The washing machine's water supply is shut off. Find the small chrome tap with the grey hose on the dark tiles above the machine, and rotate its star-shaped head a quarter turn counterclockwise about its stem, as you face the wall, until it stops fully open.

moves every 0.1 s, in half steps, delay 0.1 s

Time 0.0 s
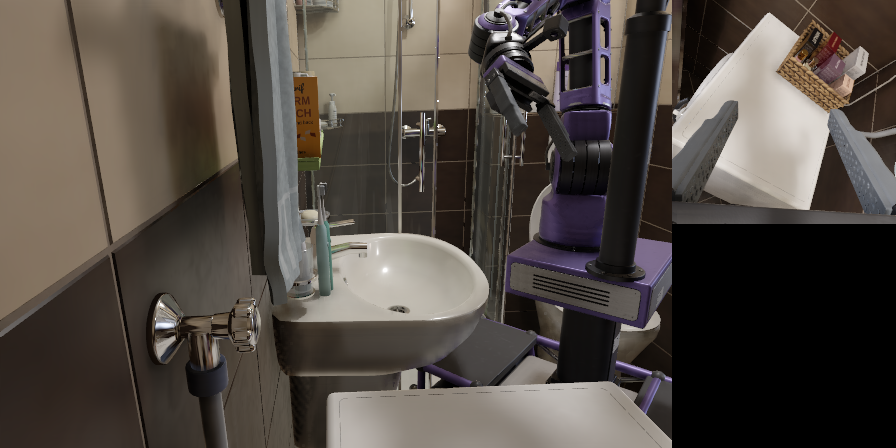C516 R566516395503558418415459467080e625450503

hold
R499500502
R495504504501504498500
R485512510503508495500
R477520517505512491500
R470528525507516488500e506496481
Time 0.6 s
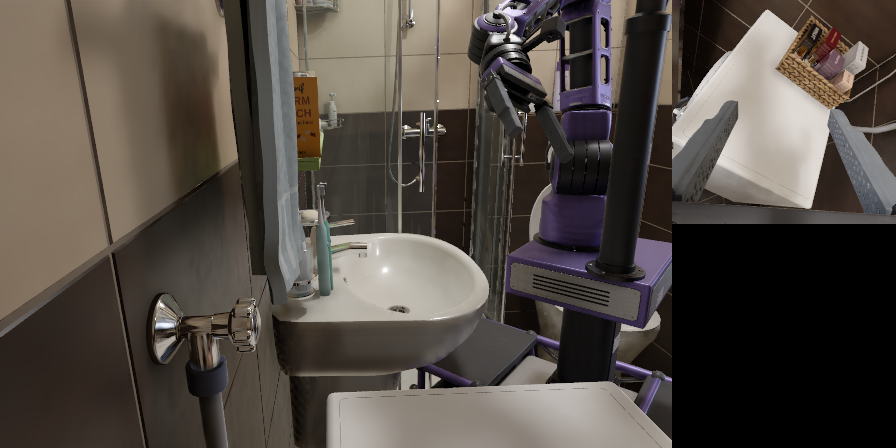C516 R563518397502559419413461470080e625450502

R465534533508522486500e510494474
R459540541510528483500e508494473
R455546548511530481500e502496471
R451552555510534478500e498496467
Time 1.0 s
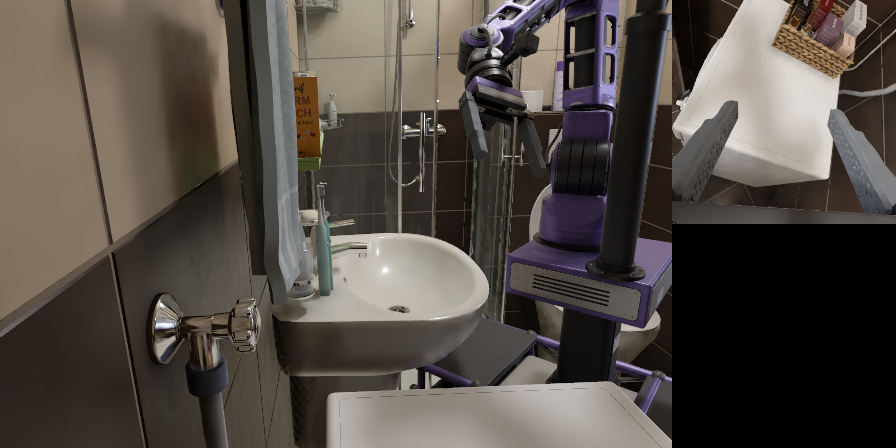C516 R554527407494565424404476487080e626448496

R451556564510538474500e496496466
R455558573509540471500e491496467
R457560577509542471500e487496470
R461560582508544470500e483496470
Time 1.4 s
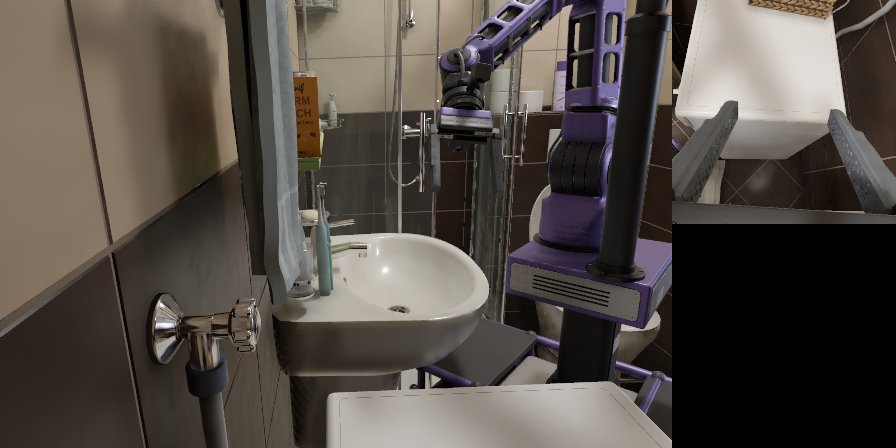C516 R545538420487571430401495512080e624448489

R469560584506546469500e478498474
R477558583505544471500e475498479
R482554582502542471500e473500483
R487550577502542471500
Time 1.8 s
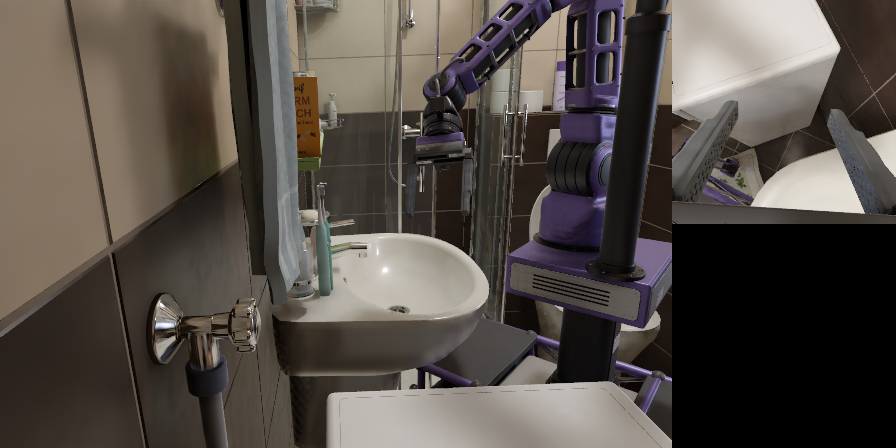C516 R539552441482577439414518548080e618447484

R494546572501540473500
R501542564499536477500
R503536557498532478500
R503530548499528481500
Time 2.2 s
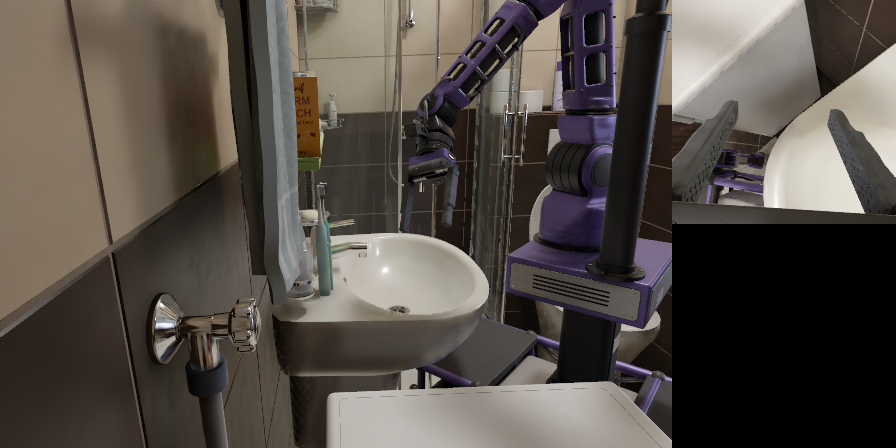C516 R538561454480580443433532567080e612448483

R504524539499522486500
R505518528497518489500
R504512518498512492500
R501506510
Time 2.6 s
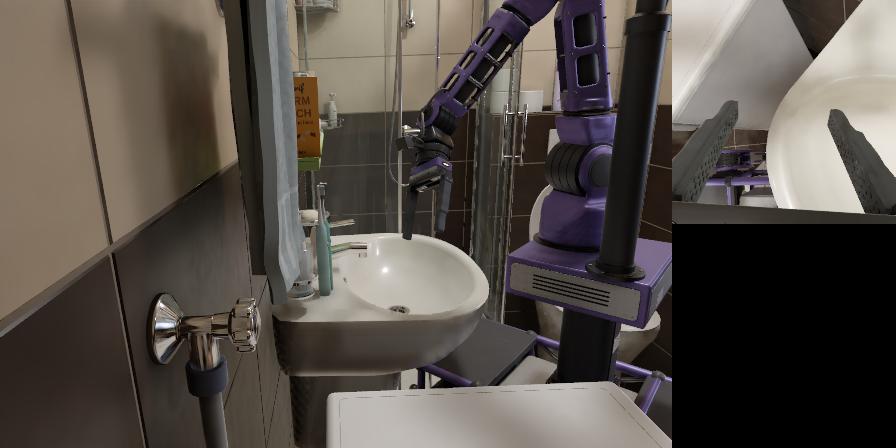C516 R540566462480580444450540576080e609448483

hold
hold
hold
hold
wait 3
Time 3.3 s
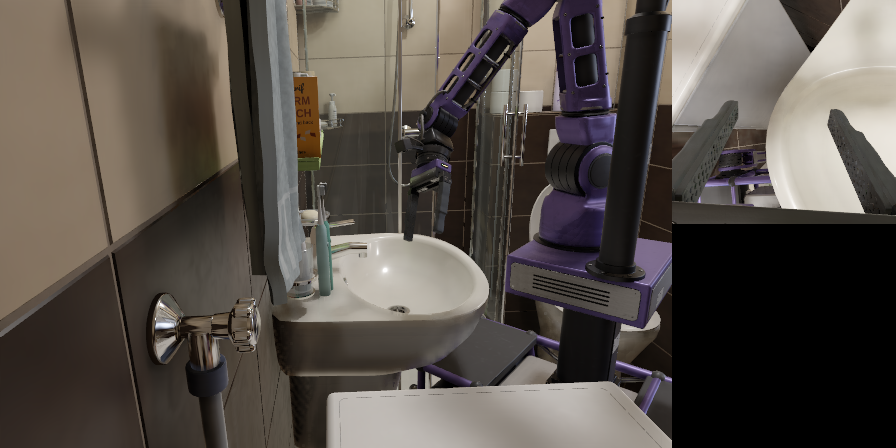C516 R539566462480581444450540577080e609448483

Re504500509
hold
hold
hold
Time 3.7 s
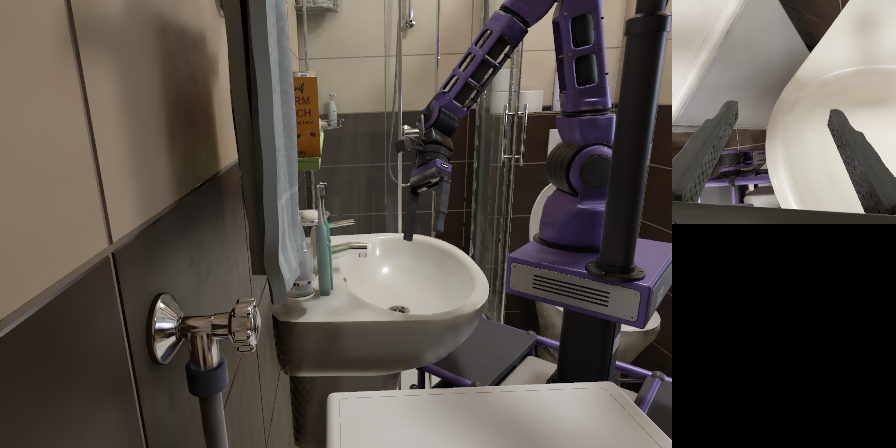C516 R539566462480581445450540577080e609448484

Re502498508
hold
hold
hold
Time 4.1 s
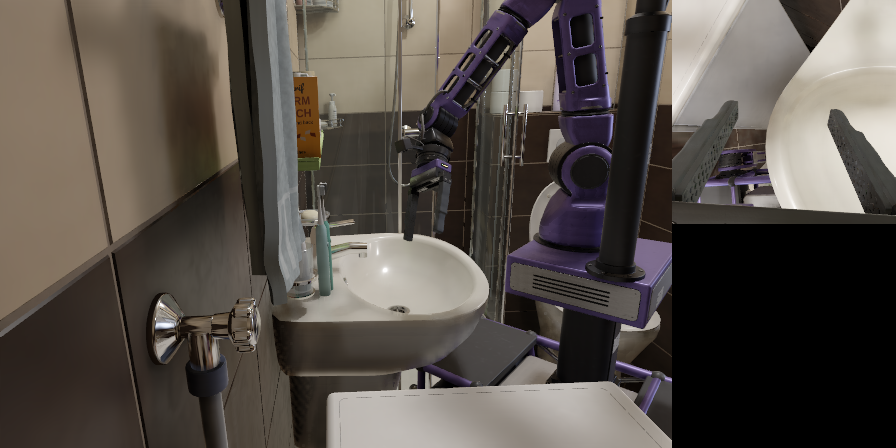C516 R540566462480581445450540577080e609448485

R497500494498504499500e500500509
R493502487496506500500
R489504478492508498500
R488506468493510496500
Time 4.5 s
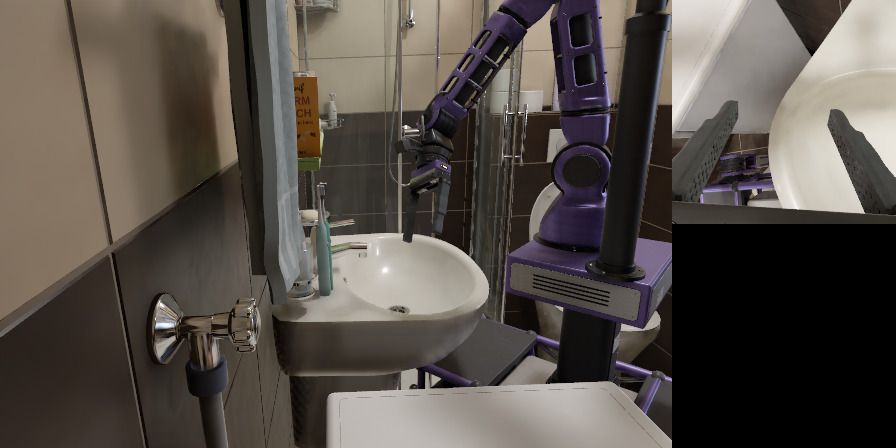C516 R538566459478579443453543577080e608448487

R485510462495510497500
R482514458497510496500
R481518453500512496500
R480520445503512495500
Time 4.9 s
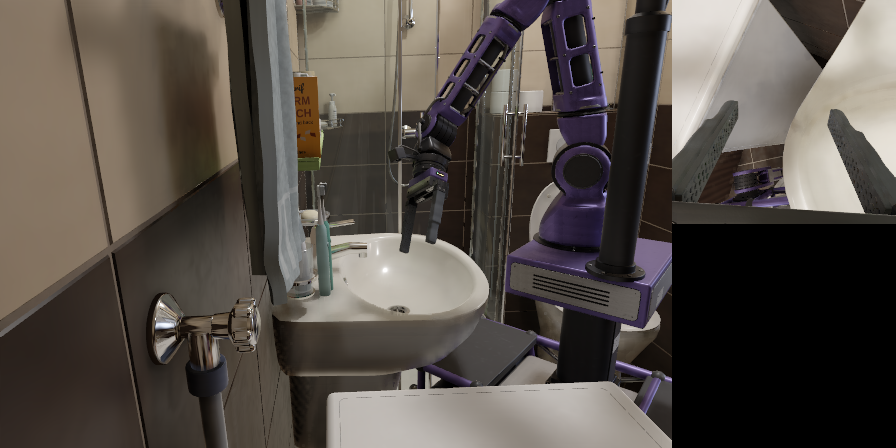C516 R534569450476579443461546580080e603449487

R479522435506512497500
R475522426508514498500
R474520415511518501500
R471516408513520505500
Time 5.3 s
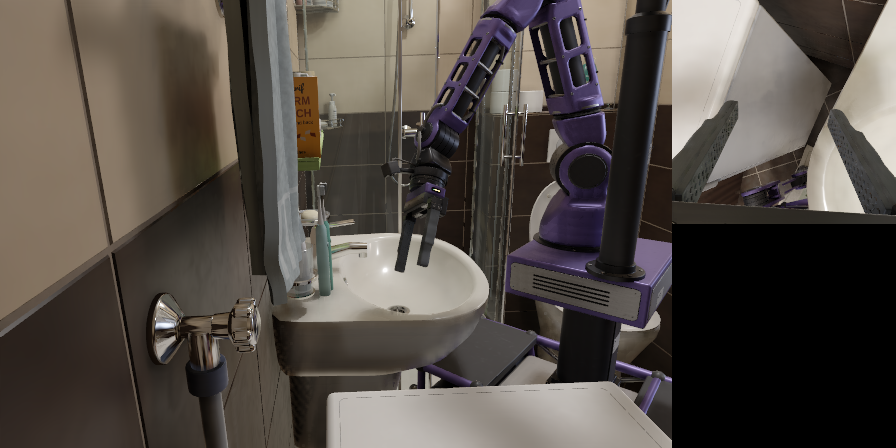C516 R529574434472583451471541586080e596451484

R469508403511520509500
R469500400510520515500e447520493
R470488401508522518500e435526505
R466474401503524524500
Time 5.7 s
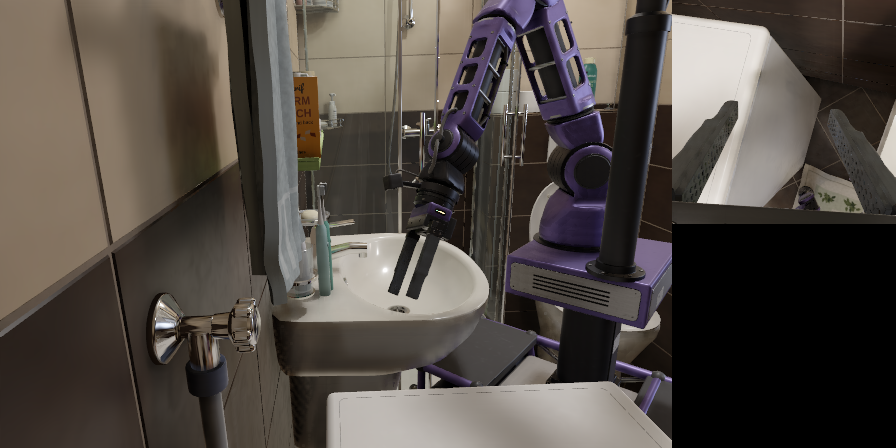C516 R521574410455582465483531594080e584456481

R467466399499522527500
R468462402496522528500
R470460406495522529500
R472460407494520531500
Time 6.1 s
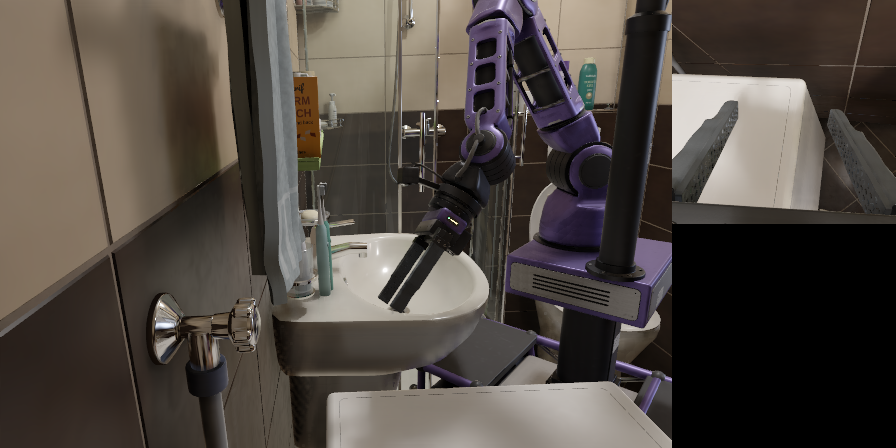C516 R515567391436571472492530595080e574462471

R474458410491520532500
R475458413491520532500
R477458414491518532500
R477460414491518532500
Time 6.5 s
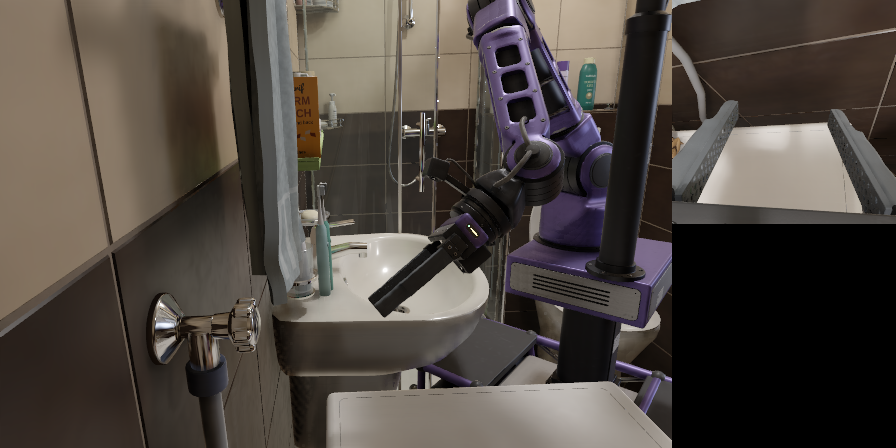C516 R509558371418552479498535594080e568471454

R480462413490518534500
R482462412490516534500
R483462411490516534500
R482462410490516534500
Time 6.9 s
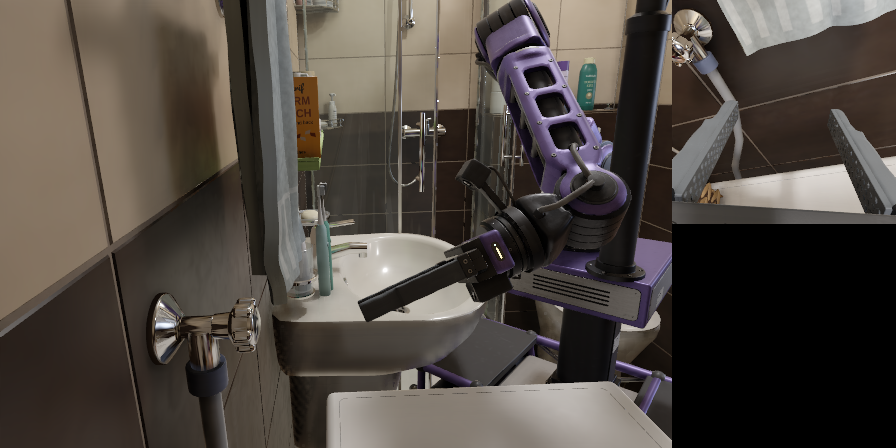C516 R504548349404526489501542591080e568483434

R482464412491514532500
R484464418491512529500e519580424
R485466432492508523500
R488472448492506518500
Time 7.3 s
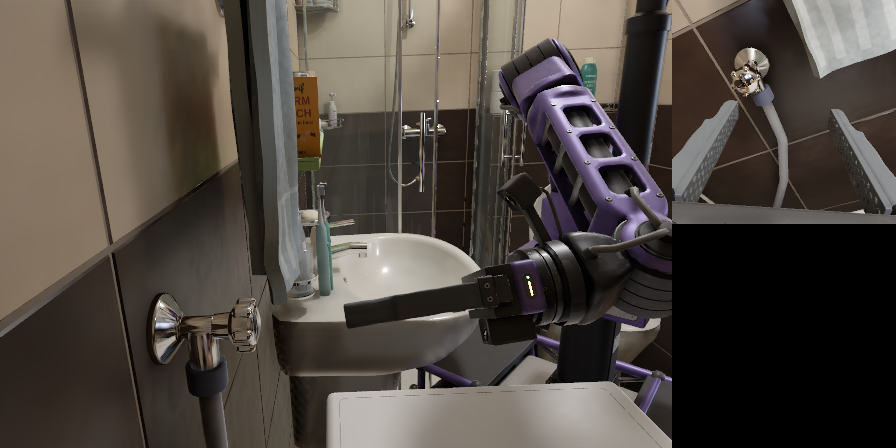C516 R501542334400509496501547588080e572500416

R491476463494504515500
R491486475497502510500
R494490490
R497496496
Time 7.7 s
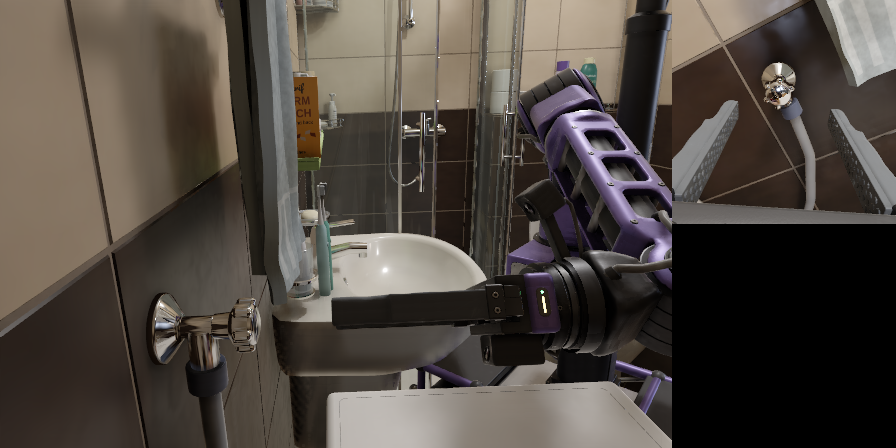C516 R499538328400501499499550587080e576507411

hold
hold
R479504497499500502478
R454504493
R436506492502500501500
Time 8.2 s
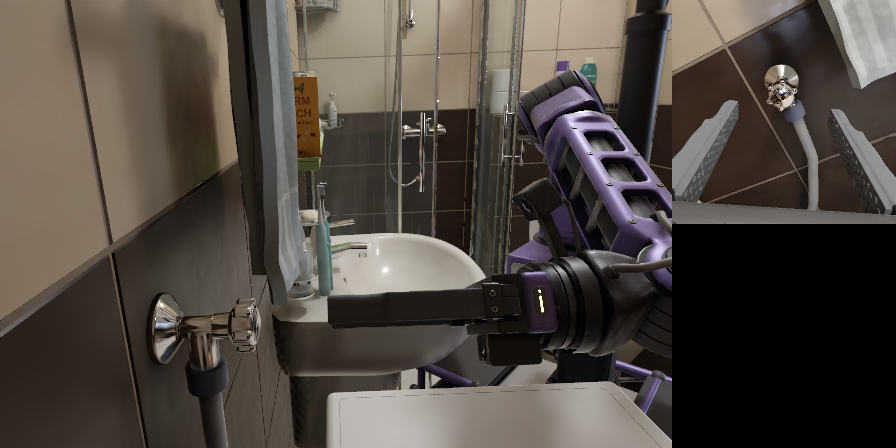C516 R496538327400500499499550586069e575510410

R432502494
R443502496
R458502497
R473500499
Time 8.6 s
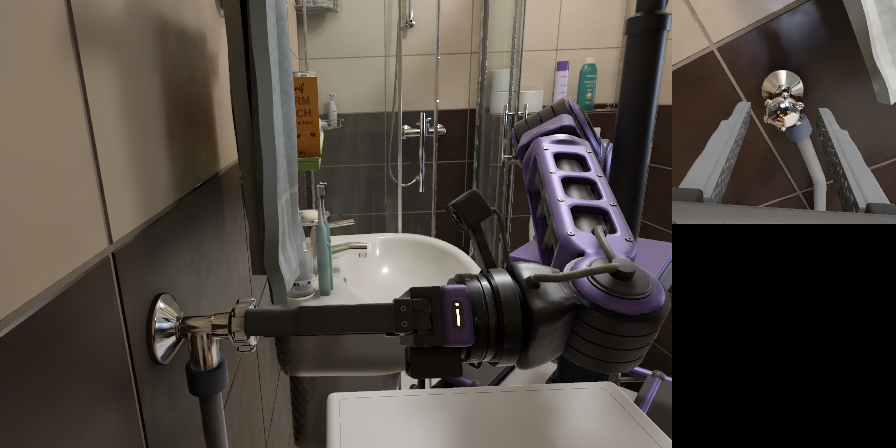C516 R483539326400500499499549587058e573519408

R482500499
R491500500
hold
R500500500
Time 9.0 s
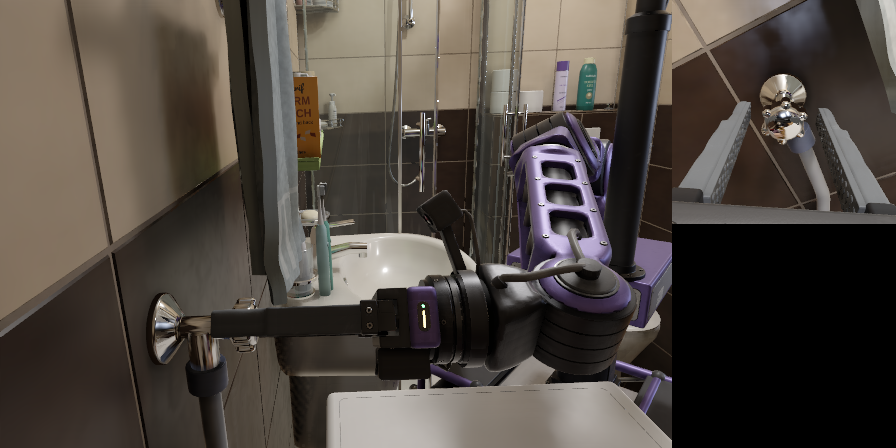C516 R480539326400500499499549587058e573521408

R500498500500498500460
R500500500500500500460
R500500500500500500460
R501500498500500500460
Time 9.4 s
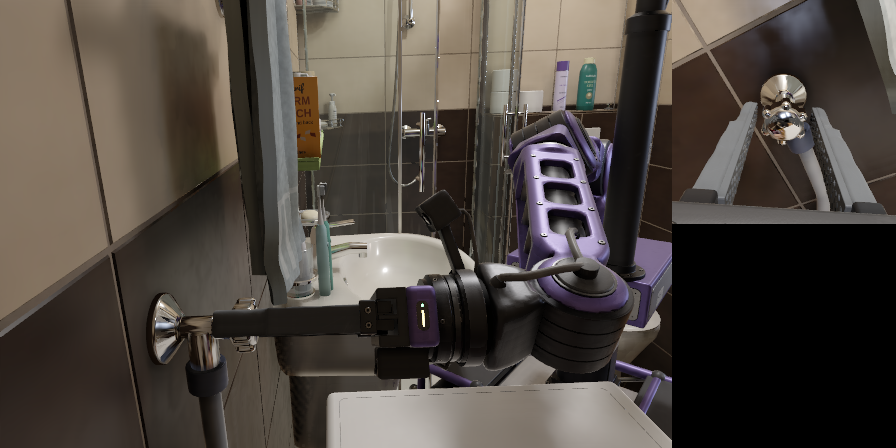C516 R479539326400500498499549587039e573520408

hold
hold
R500502500525500500500
R501502498554500502500
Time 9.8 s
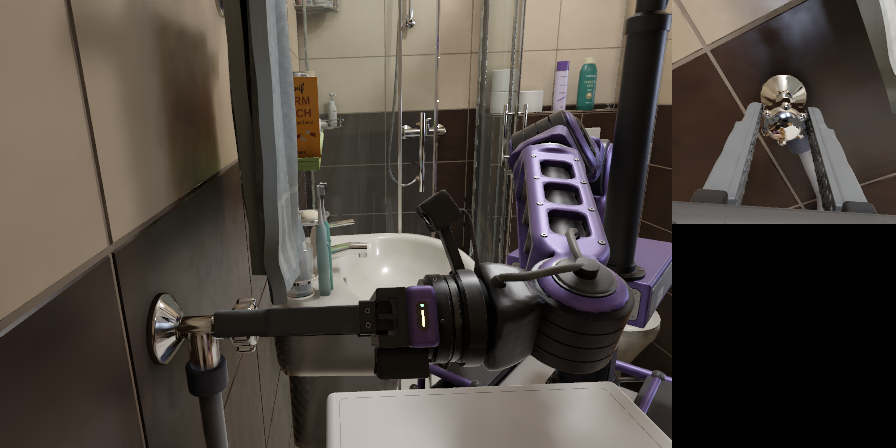C516 R479539326400500498498543590039e573520408

R501502498577500502500
R501502498593500501500e502500501
R501502498602500502500
R501502498605500501500
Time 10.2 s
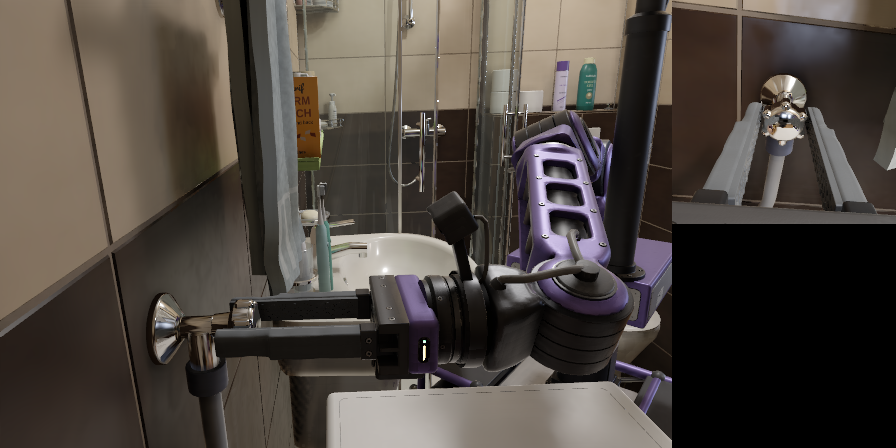C516 R479539326400499498498479598039e573520408

R501502498600500501500
R501502498593500501500
R501502498575500501500
R501502498557500500500
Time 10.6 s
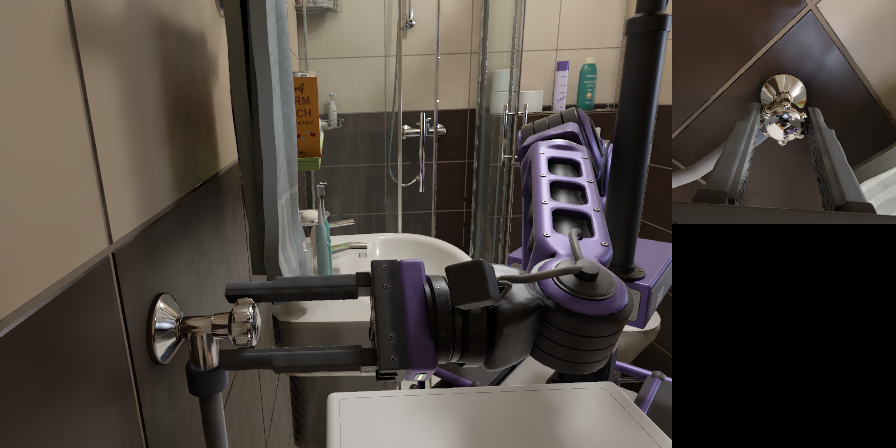C516 R479539326400499498499419558039e575519407

R501502498541500500500
R501502498528500499500
R501502498514500499500
hold
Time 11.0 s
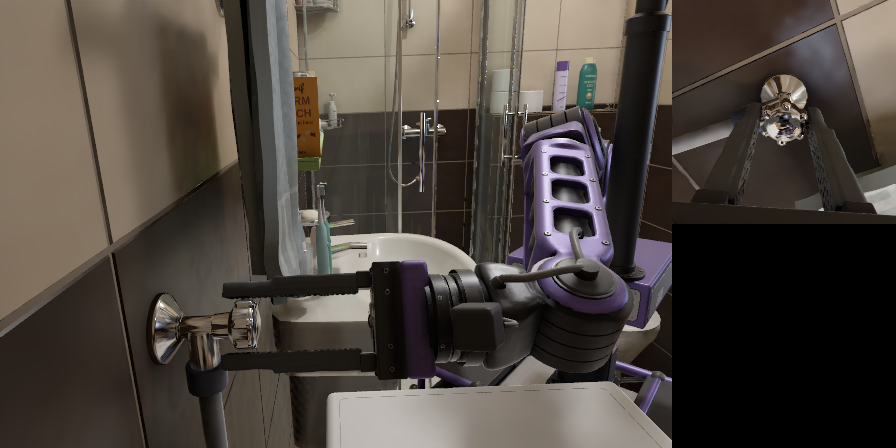C516 R479539326400500498499412547039e575519407

R500502500509500500500
hold
R500502500507500499517
hold
hold
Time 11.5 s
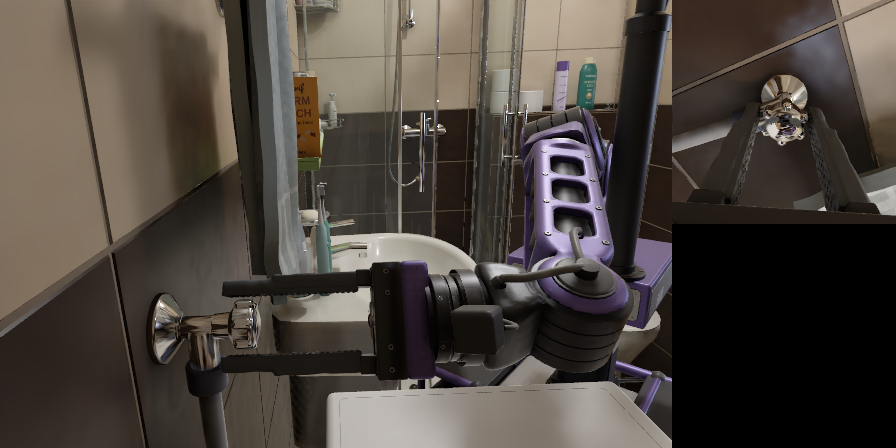C516 R479539326400500498499411545055e575519407

hold
R504498500502500501524
R527498501
R555498501e508462507
